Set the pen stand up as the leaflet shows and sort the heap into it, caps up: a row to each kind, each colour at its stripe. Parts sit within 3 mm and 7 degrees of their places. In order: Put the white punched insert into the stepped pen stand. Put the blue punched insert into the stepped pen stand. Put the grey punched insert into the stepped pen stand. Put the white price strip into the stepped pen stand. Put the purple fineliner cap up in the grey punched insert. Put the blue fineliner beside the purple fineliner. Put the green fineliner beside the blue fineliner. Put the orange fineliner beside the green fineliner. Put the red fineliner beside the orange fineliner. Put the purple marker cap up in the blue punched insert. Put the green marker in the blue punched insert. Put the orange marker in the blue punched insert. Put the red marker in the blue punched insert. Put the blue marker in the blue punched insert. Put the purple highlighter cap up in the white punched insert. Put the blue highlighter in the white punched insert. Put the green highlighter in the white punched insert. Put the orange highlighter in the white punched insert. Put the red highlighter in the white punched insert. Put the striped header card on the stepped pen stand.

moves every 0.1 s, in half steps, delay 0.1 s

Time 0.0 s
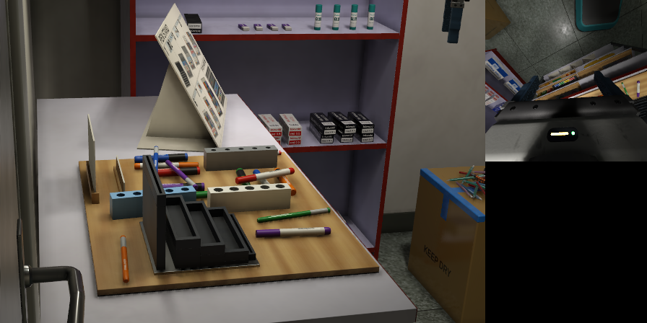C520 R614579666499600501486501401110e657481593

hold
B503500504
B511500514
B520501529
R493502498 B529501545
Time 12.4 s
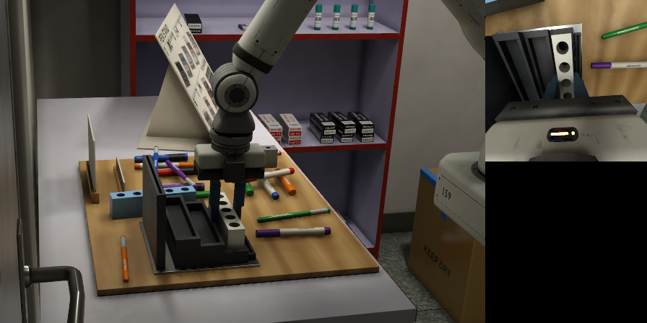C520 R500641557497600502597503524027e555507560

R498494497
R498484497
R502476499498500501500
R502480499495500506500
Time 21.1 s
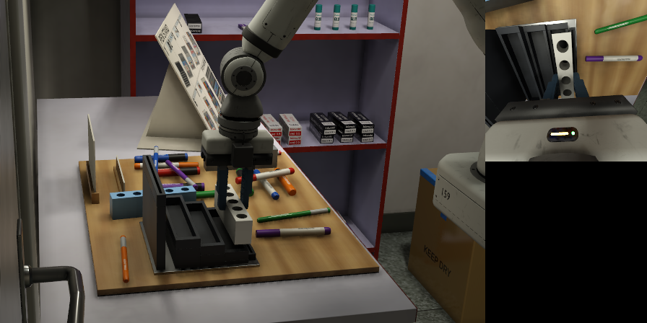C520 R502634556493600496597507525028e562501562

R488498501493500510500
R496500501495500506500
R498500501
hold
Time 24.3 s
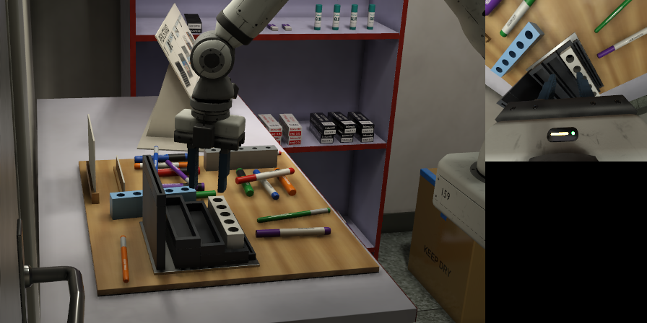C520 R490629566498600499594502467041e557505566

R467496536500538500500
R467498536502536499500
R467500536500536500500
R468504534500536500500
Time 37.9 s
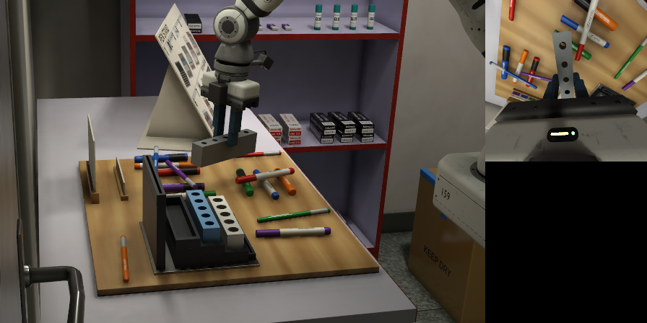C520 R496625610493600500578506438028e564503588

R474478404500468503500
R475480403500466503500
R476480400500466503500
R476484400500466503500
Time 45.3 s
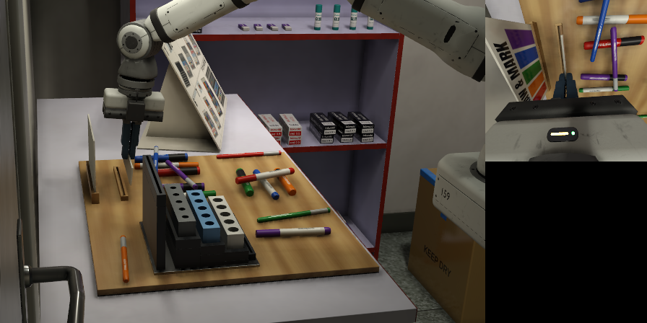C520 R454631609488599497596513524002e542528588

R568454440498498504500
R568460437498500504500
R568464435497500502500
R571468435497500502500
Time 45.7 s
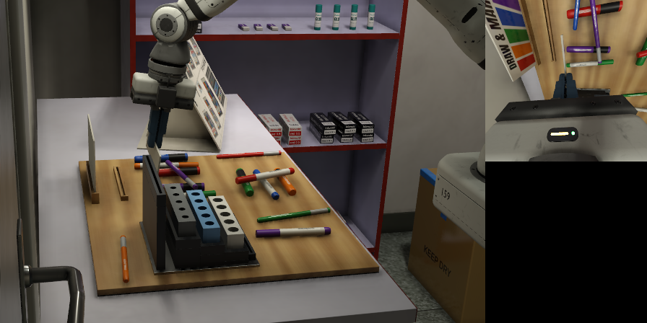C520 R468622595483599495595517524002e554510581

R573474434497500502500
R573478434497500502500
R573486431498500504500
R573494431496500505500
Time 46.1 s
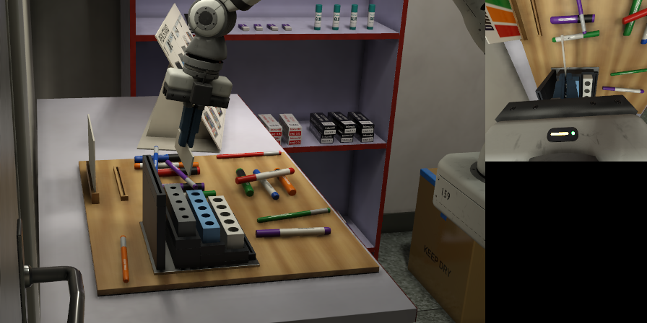C520 R484616581481598494595520524002e567497573

R571504432
R570518433497498502500
R565538437498498504500
R557556446498500504500
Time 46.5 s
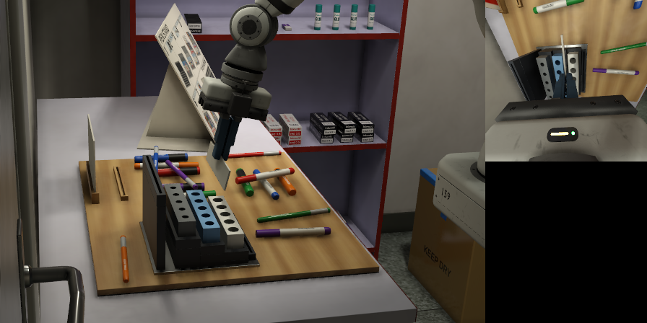C520 R498618567478597492594523524002e574493569

R540568464
R526572478
R513560487
R505542496
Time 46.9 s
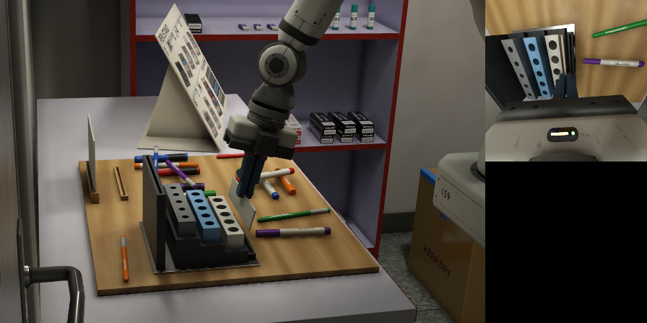C520 R508634558476597491594525524002e567497564

R503522500
hold
hold
hold
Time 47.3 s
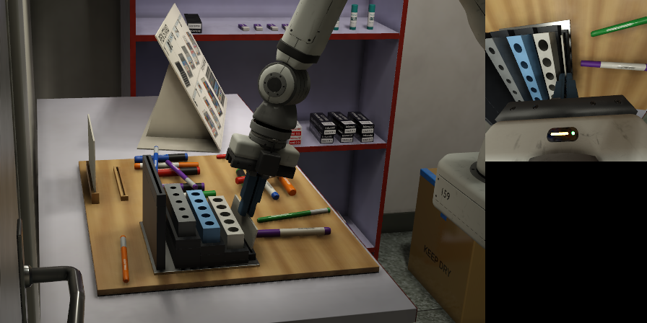C520 R508638558476597491594525524002e565499564

hold
R500504500497500500500
R500508500496500498500
R501508502
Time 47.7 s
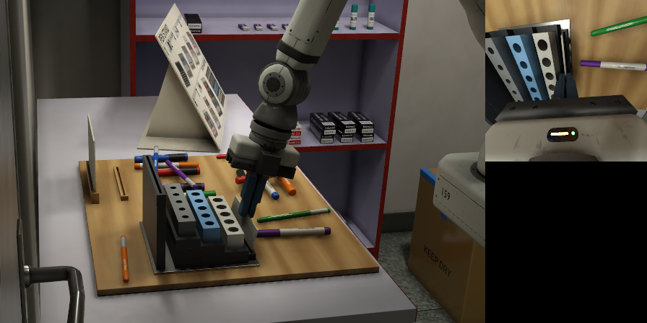C520 R508639558477597490594525523002e564500565

R502504503
R504502502499500496500
R501502502500500490500
R496504501504500482500
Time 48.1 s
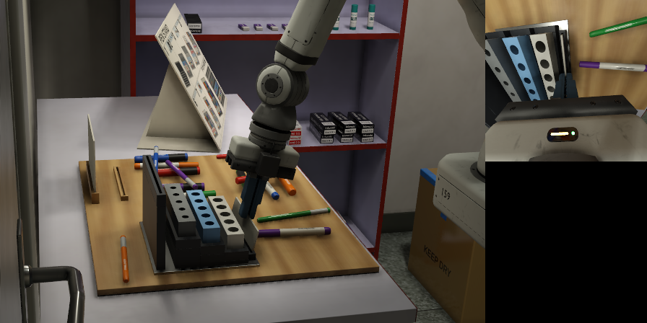C520 R508639558480597490595522523002e563500565

R491504502508500474500
R491506502509500475500
R493508500508500481500
R496510498507500490500
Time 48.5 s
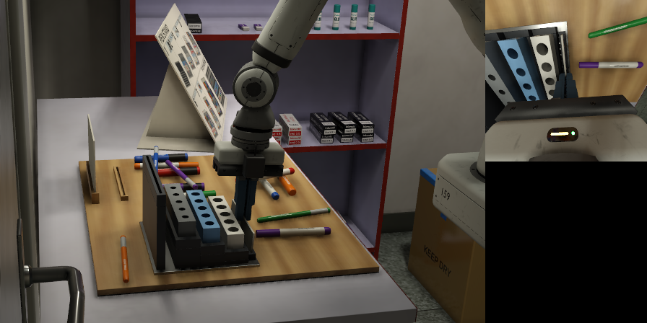C520 R507641558497600495597504524002e558504563

R498510497508500497500
R499506498504500499500
R499502498
hold
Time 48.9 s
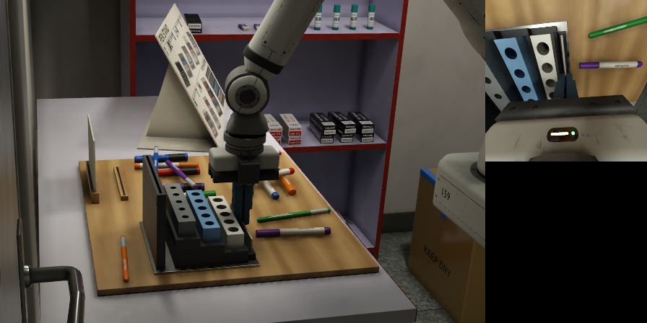C520 R506642558500600498597501524002e557506562

hold
R500502500500500500510
R500502500500500500507
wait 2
R498488501501500502500
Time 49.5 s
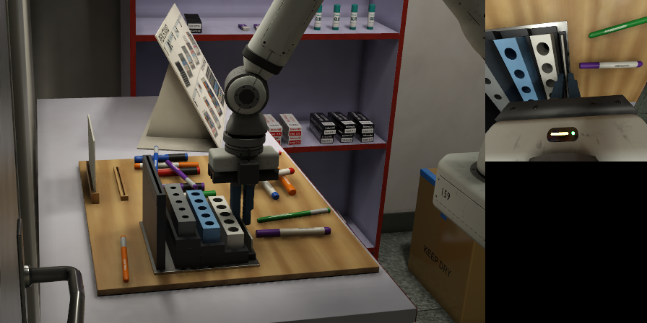C520 R506642558500600498597501524008e557506562

R496468505504498502500
R488456527508494504500
R472456559514490505500
R460464582518488507515
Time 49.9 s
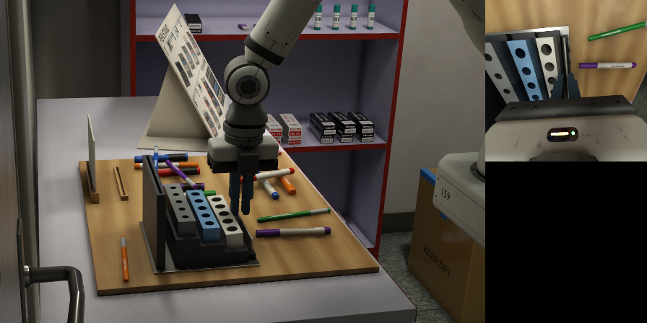C520 R504636562497600503596502527008e561502564

R454476588518490507500
R456488590515490506500
R455496593514490505500
R454502594514492505500
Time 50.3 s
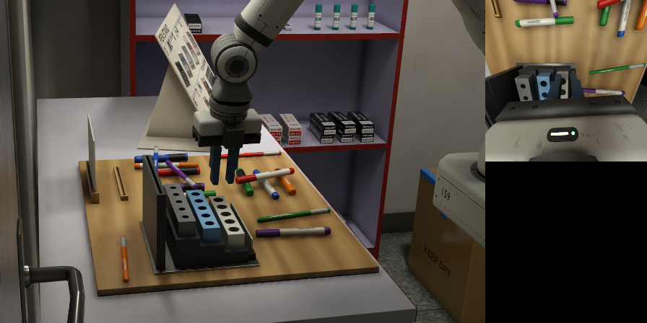C520 R495631582492599514594502535023e559503571

R454506591515492506500
R458514586516490508500
R461522578516490508500
R471528560515490506500
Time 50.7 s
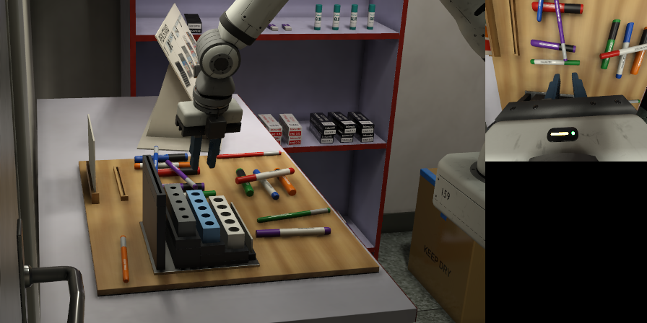C520 R486633601487596524591502541023e554509578

R481530537511492504500
R491524517508496504500
R495512506
hold
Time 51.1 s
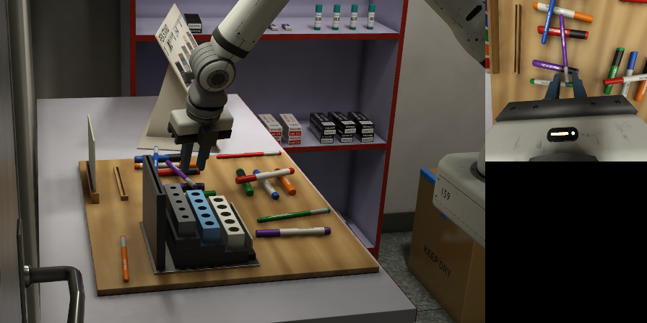C520 R482639608483594530589501546023e551513580

hold
hold
R502518499
R502536499
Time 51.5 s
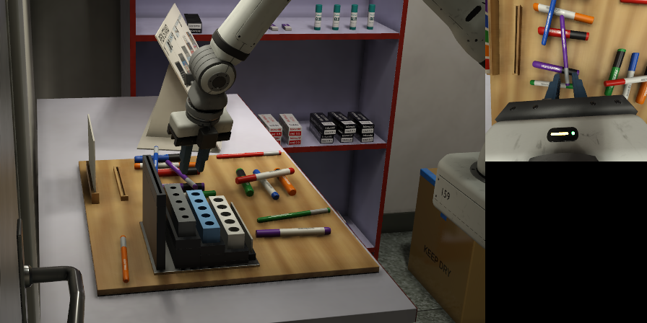C520 R482640608483594530589501546023e550514580

R500538500
R498528501500498500477
R500514500
R500506500500500500500
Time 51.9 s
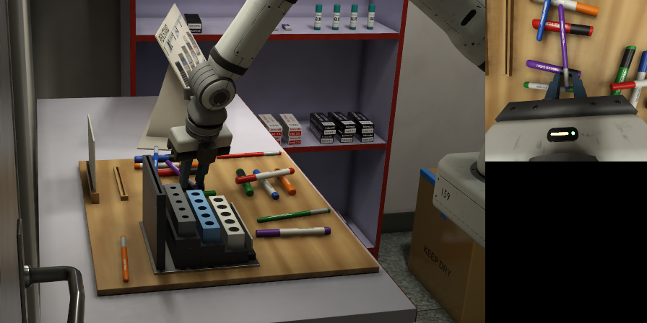C520 R482646608483594530589501546023e547518581

hold
hold
hold
hold
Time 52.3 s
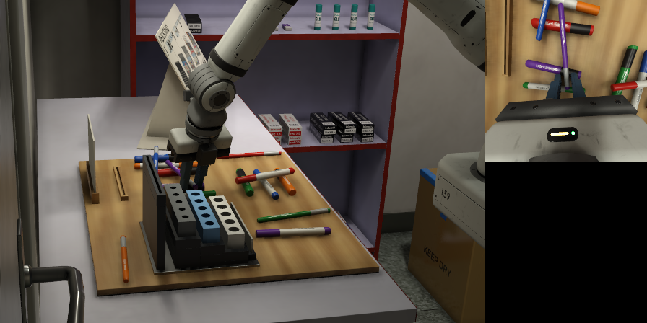C520 R482647608483594530589501546011e547518581

hold
hold
R500486497498504504500
R499474496495510509500
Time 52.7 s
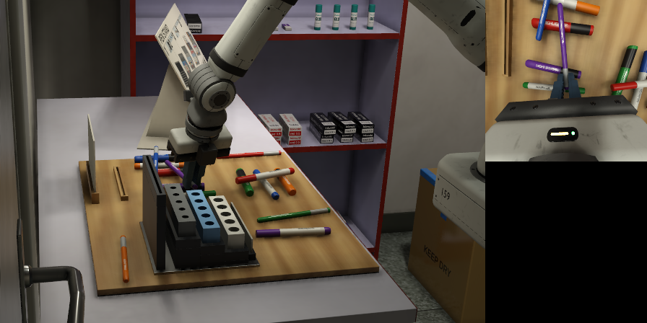C520 R482646608482594530589502545009e548517580

R498468494489516516500
R497472492486520521500
R496474488484524522500
R496472485484524522500
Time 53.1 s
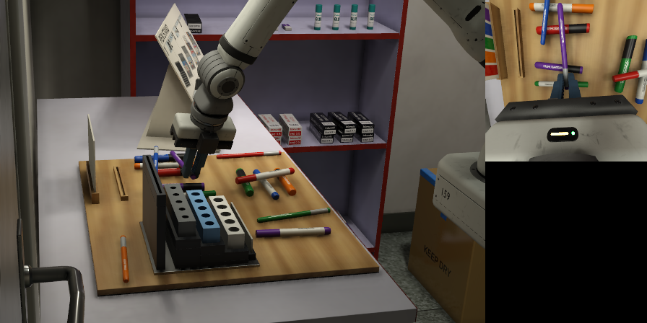C520 R481639606473593524593519530009e552511581

R497468482483522523500
R497468480482522522500
R496468478482522522500
R494466476480522523500
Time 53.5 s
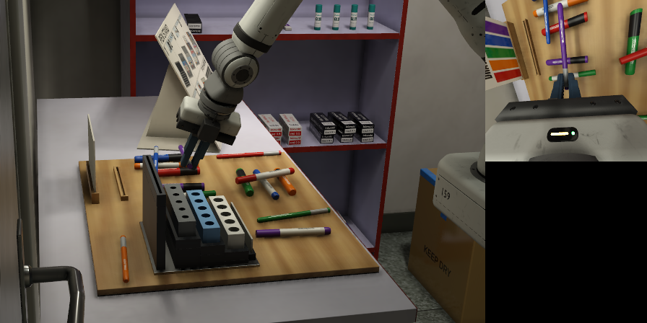C520 R480632602461590518592538510009e558506580

R498466474479520521500
R498464474477520520500
R496464472477520520500
R497464470476520521500
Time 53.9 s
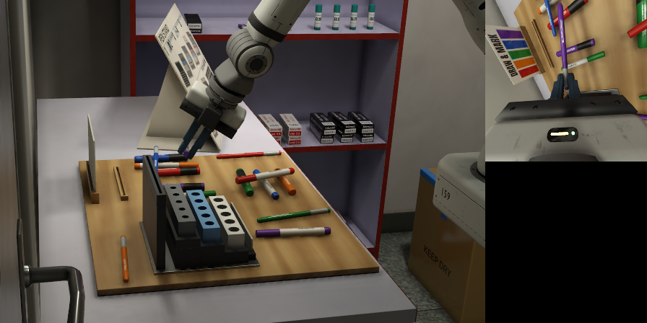C520 R479624596449585510584552489009e564500579

R496462468476518521500
R496462468475518520500
R496464468473516518500
R496464468473516518500
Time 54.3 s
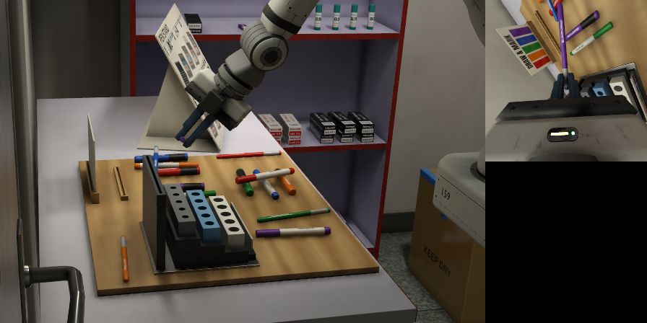C520 R478616589437578503573560467009e569496577

R498464468473516518500
R498462468473516518500
R496464468471516518500
R496466468469514516500
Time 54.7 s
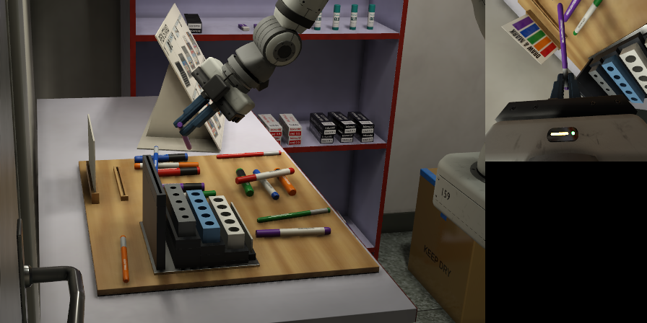C520 R477608582427568496559560446009e574493575

R497468470469512516500
R498470468469512516500
R497470470468512514500
R498474471469512512500
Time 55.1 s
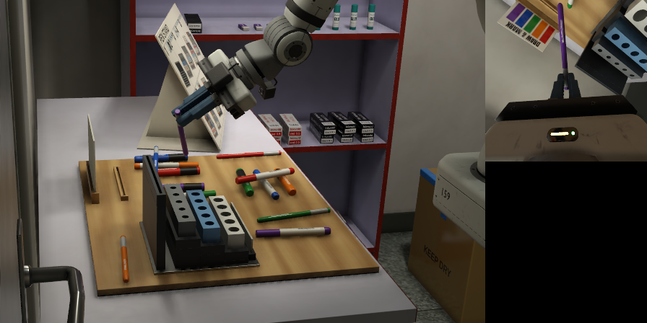C520 R477601576419557488546551427009e576491574

R498478474469512512500
R497480477467512510500
R499482478466510508500
R499484478466510508500
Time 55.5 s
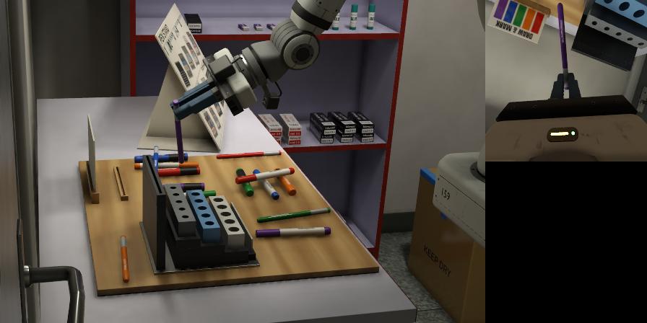C520 R476597570413547483536534413009e577491573

R498490481466510508500
R498494484466510508500
R499498488468510507500
R501500492472508504500
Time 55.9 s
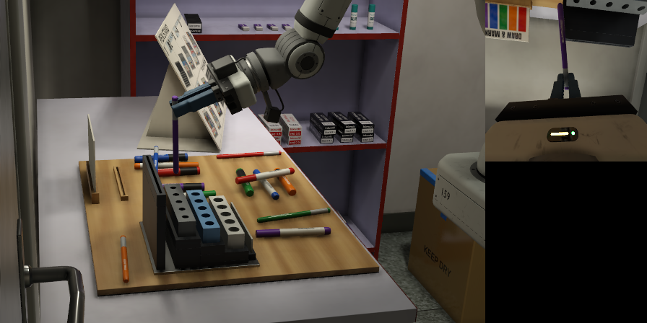C520 R476595567409537479527512405009e574493573

R501504494478506501500
R500508497484504502500
hold
R500502500497500500500
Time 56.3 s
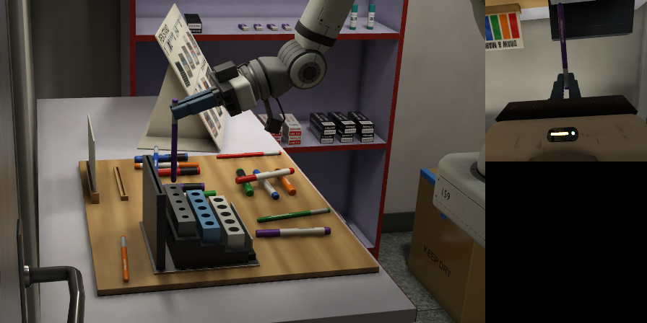C520 R476596566408533477524501403009e572494573

hold
hold
R498506501
R497514500
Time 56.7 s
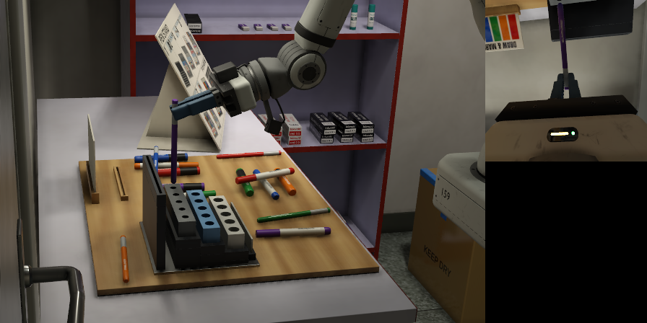C520 R476597566408533477524500403009e571495574

R497520500
R500522500
R500532500
R500542500
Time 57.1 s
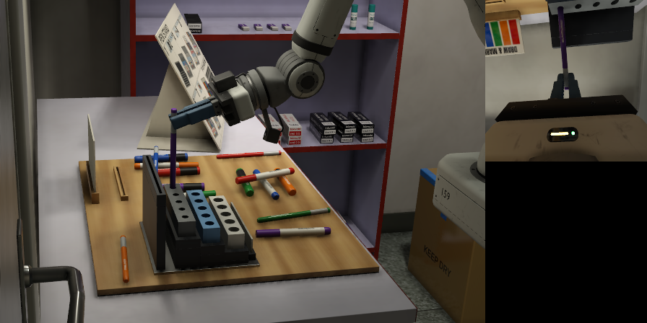C520 R476602566408533477524500403009e566498574

R500540500
R500530500500500500510
R500516500500500500506
hold
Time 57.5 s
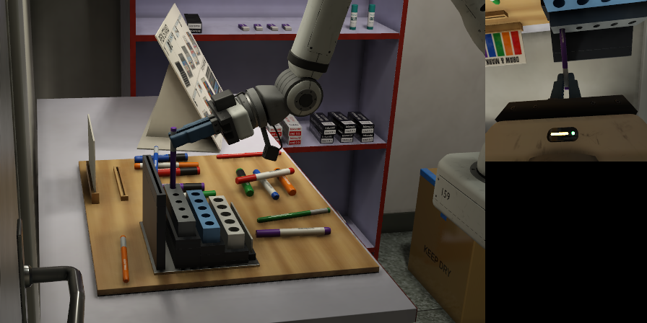C520 R475609566408533477524500403010e561503575

hold
hold
hold
hold
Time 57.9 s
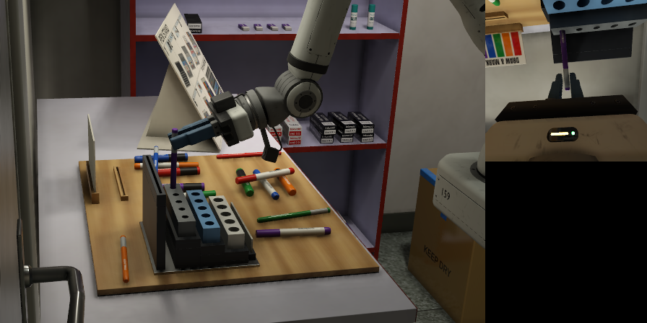C520 R475609566409533477524500403015e561503575

R516492505500502497500
R530486512500504493500
R527490522498512484500
R513498530496518475508
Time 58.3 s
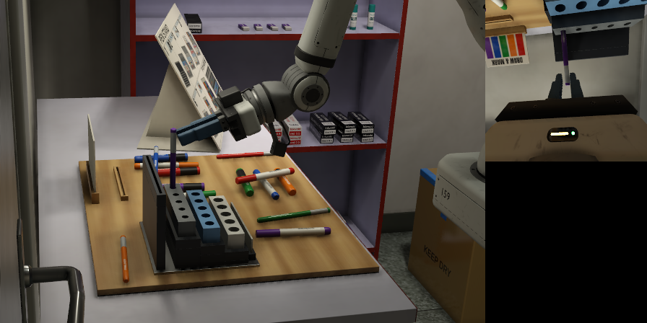C520 R480607569410539481520498402015e566498575

R504504535496520472500
R502506542496524472500
R498510547495526474500
R495510549493526475500
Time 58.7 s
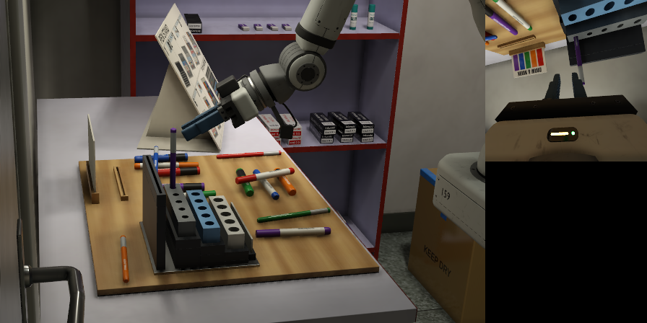C520 R480609577417556494502492400023e572494574

R492512552492526476500
R492512555492526476500
R488514557493528478500
R487514558491528479500
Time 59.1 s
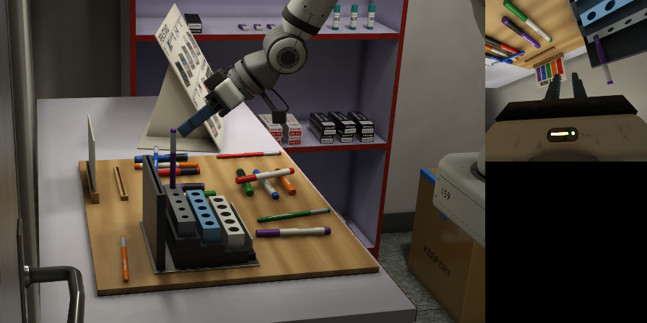C520 R478612589428569505480487403023e572494576

R487516558491528479500
R488516560491528479500
R485516559490528480500
R485518562488530481500
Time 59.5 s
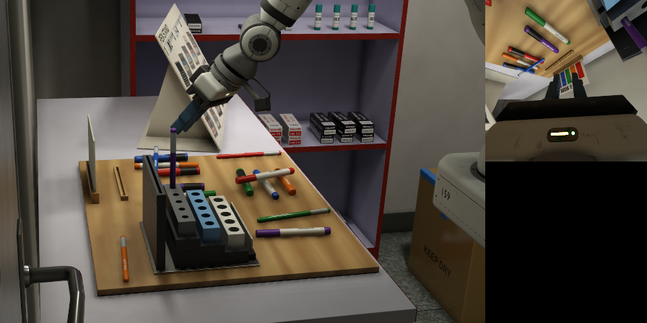C520 R475615602442580513458485411023e568498580

R483518563488530481500
R483518563489528483500
R484518561488528484500
R484518558488530484500
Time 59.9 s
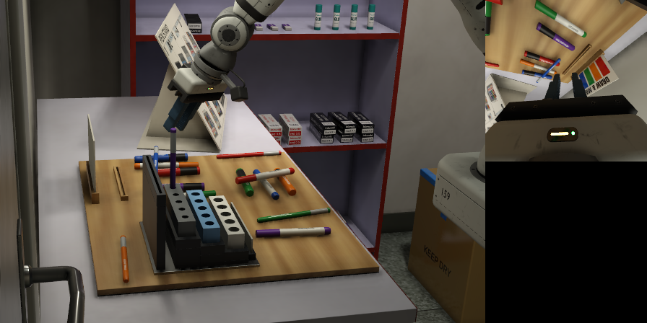C520 R472620615457589516437484424023e561504586

R482520559488530484500
R481520557486528485500
R482520555485528484500
R483522553485530484500
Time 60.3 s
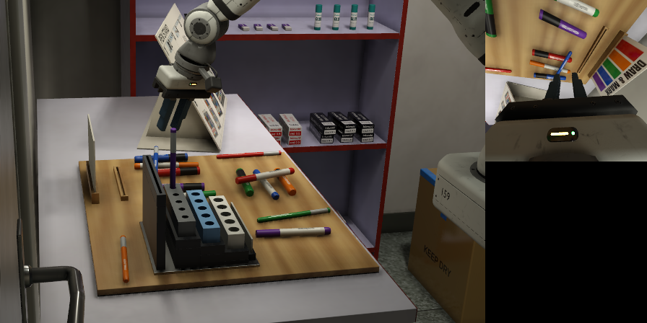C520 R468624628472595514420485442023e554514593

R482522552485530487500
R482522549485528487500
R484522548483528485500
R484524545483526485500
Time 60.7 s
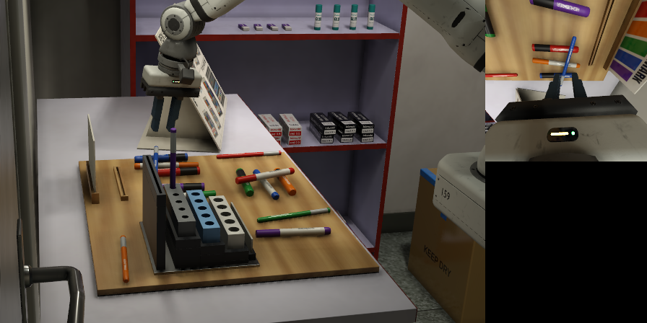C520 R464629639485599507408489462023e547527602

R485526539482526486500
R487524533482526486500
R491522527482524486500
R493522520483520488500
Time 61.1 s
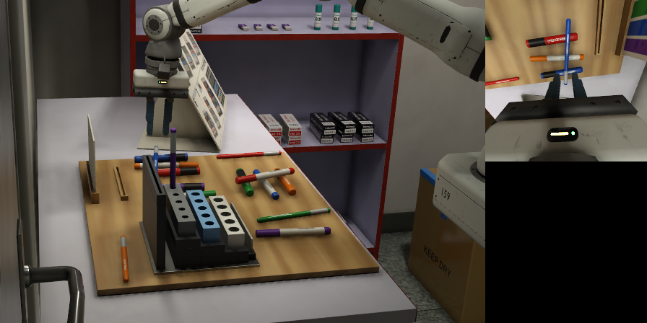C520 R461634647496600494402495482023e542546610

R495522514487516493500
R498518507491510495500
R498510501495504496500
hold
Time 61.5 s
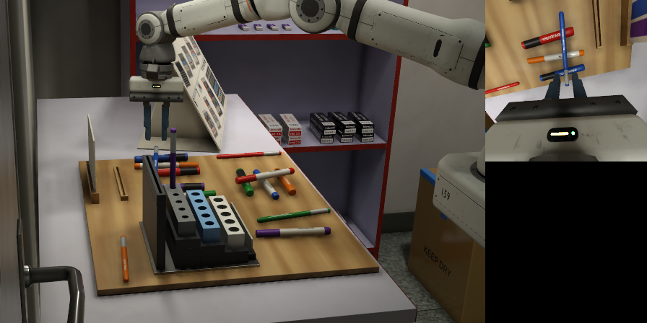C520 R461638648501599487400499490023e540558613

hold
hold
R500518500
R502536499
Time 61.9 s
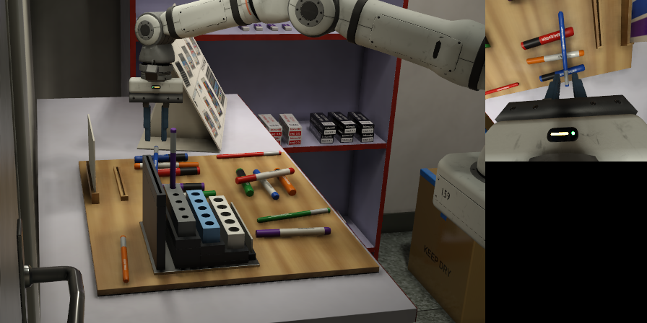C520 R461640648500599487400499490023e539559613

R502538499
R500526500500500500477
R500516500
hold
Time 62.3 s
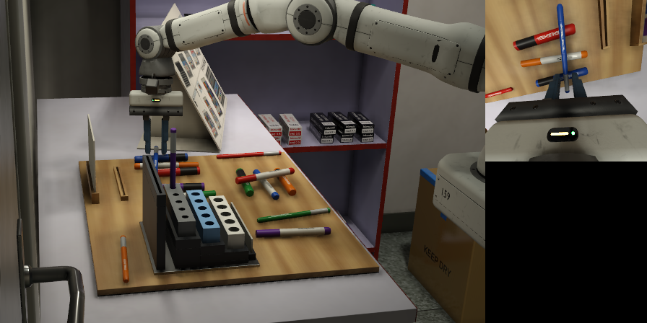C520 R461646648501599487400499490022e539563614

hold
hold
hold
hold
hold
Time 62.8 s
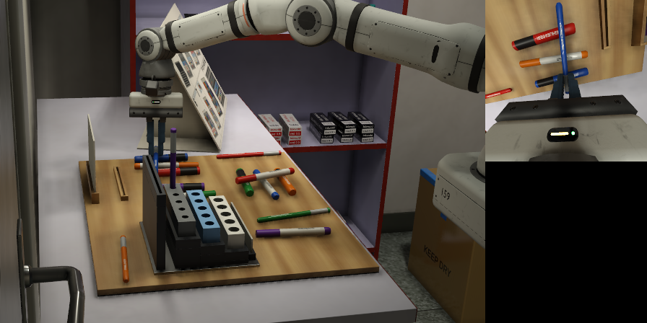C520 R461646648501599487400499490009e539563614

R505482496502496503500
R510466490508492507500
R523454477514484512500
R536454465518476514500
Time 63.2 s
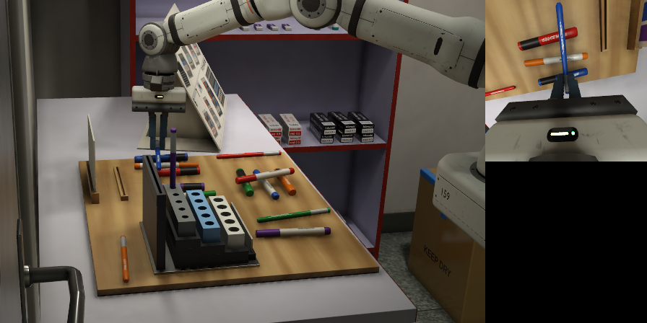C520 R463640646496600492401495484009e541547610

R546452455521472514500
R551452445519472515500
R552452440518472517500
R554454438517472515500
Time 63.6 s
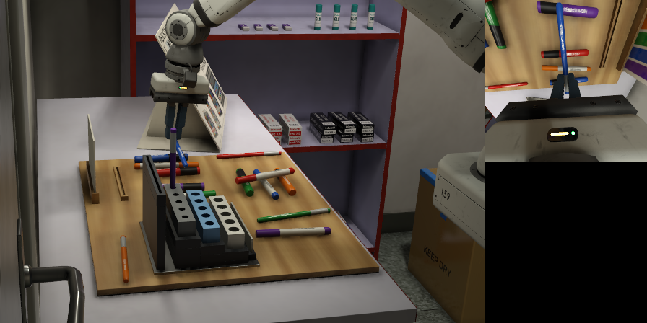C520 R473630635484598506408487462009e552519600

R551454435517472515500
R547456436518472517500
R541456435516472518500
R537458436513472517500
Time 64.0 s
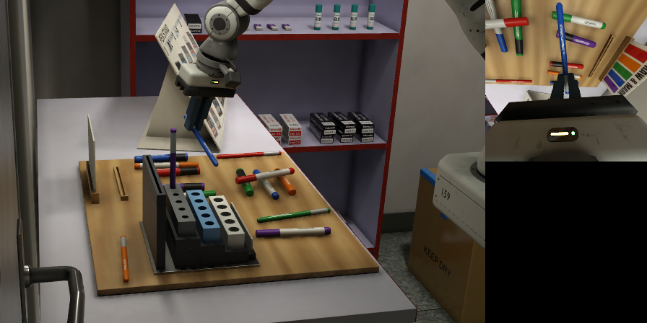C520 R483620620469594514421482441009e565502589

R532458437515472519500
R528460438513472520500
R524462439513472520500
R518464441514474522500
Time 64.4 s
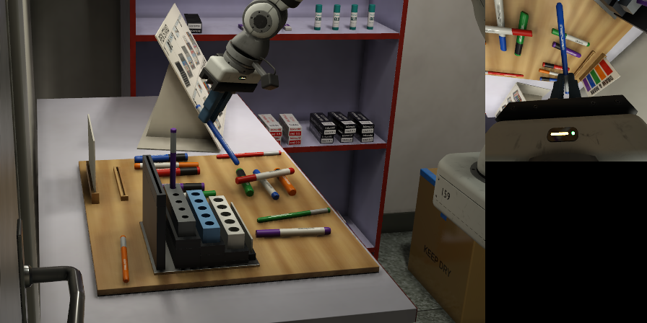C520 R489611607452586515439479424009e577492580

R512464440513474523500
R508464438513474523500
R502466440513474523500
R498468441511474524500
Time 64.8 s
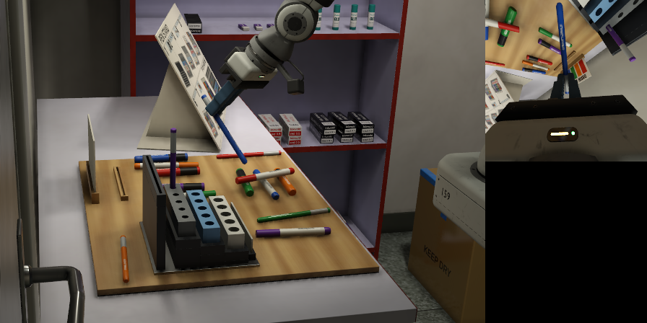C520 R491603594435575513459479411009e586487574

R493470442511474524500
R492470443512474526500
R487474444511474527500
R484476447511474527500
